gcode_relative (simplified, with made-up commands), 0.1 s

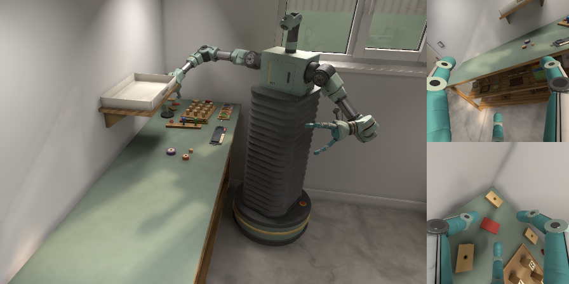R 203 -761 109, -48 -58 -65, -79 61 4, 69, tips 0 -43 145, 37 21 145, -37 21 145. L 408 357 240, 68 -71 -18, -71 -70 4, 142, tips 0 82 147, 71 -41 147, -71 -41 147. Base. Camera 1647 807 875, -67 -56 -48, -65 76 2

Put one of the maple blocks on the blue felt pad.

T1 G91 G1 X-2.5 Y-4.1 Z-1.7 A-1.7 B-2.4 C-3.0 S69.2
